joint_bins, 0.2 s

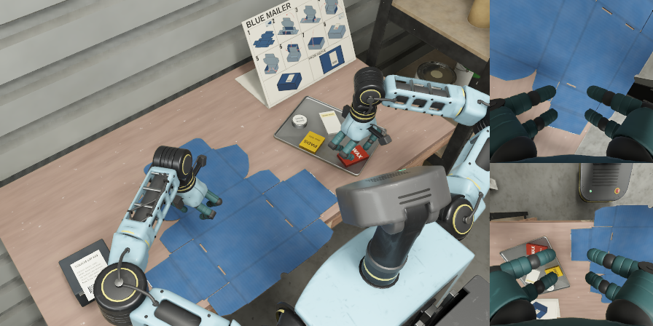R joints 141 77 -123 125 -71 98 137, 363 -300 224, 0 0 -100, 0 100 0, 37, tips 19 -26 111, 19 27 111, -19 27 111, -19 -27 111. L joints 95 34 -92 90 102 -82 80, 504 89 148, -3 -20 -98, -90 -42 11, 37, tips 19 26 112, 19 -26 111, -19 -26 111, -19 26 111. Torso joints 648. Base. Camera -116 428 1193, 50 -39 -78, -62 -79 0

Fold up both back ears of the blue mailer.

127 128 129 128 128 128 128 85 128 128 128 128 128 128 128 128 128 128 128 128 108 132 152 123 121 124 48 84 128 128 128 128 128 128 128 128 128 128 128 128 128 128 128 128
